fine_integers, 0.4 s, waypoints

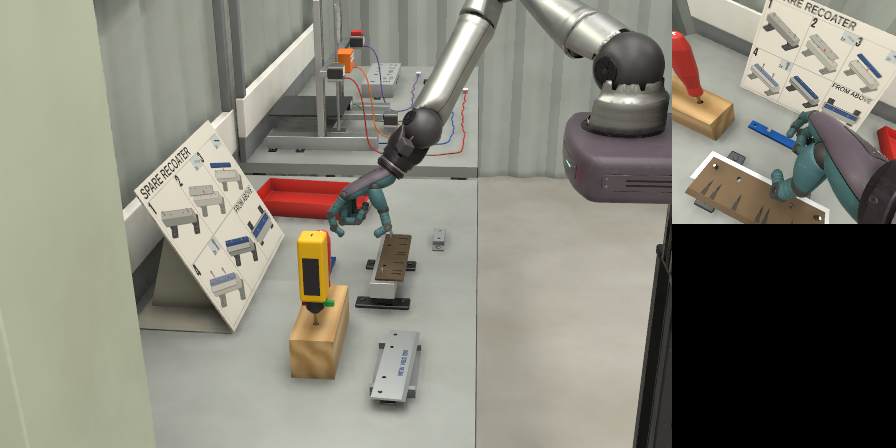R 525 29 101, 0 34 -94, 100 4 1, 36, tips 15 12 112, 15 82 113, 6 44 74, -10 40 66, -22 39 59. Base. Camera 330 1484 752, 15 -91 -39, -99 -15 -3
52544,2905,10105,-19948,-20780,-3582,3583,1505,1197,11160,1502,8200,11268,600,4361,7433,-988,4050,6584,-2157,3923,5935,0,0,0

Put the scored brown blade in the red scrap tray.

45928,2471,8760,-19044,-19322,-6126,3631,1506,1110,11195,1514,8279,11276,626,4365,7394,-990,4056,6571,-2136,3923,5937,-15,3,0
